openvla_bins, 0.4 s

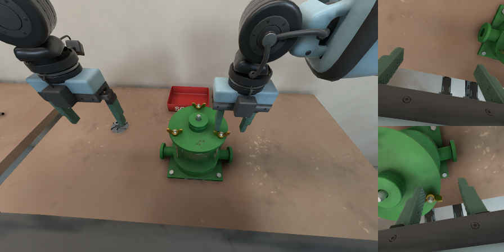R 104 0 349, 0 64 77, 100 5 -4, 52. L -226 -17 340, 0 64 76, 100 5 -4, 110. Base. Camera 483, 0 -64 -77

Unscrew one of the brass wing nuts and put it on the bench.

137 151 110 128 133 133 122 128 128 128 128 128 128 255 128 128 128
